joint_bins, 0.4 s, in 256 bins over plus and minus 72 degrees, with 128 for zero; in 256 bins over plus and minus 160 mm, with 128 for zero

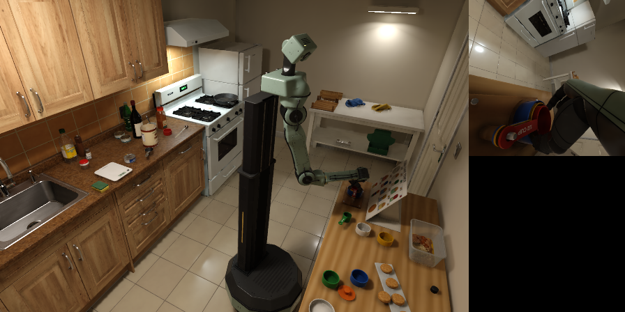R joints -44 11 85 45 -78 -117, 362 472 935, 28 45 -85, -84 54 1, 41, tips 19 14 149, 20 95 150, 8 54 76, -13 52 67. Torso joints 821. Base. Camera 721 -1224 2085, -55 66 -52, 76 65 1

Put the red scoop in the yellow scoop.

128 128 128 128 128 128 93 127 115 129 127 140 129 128 128 128 128 128 128 128 128 128 128
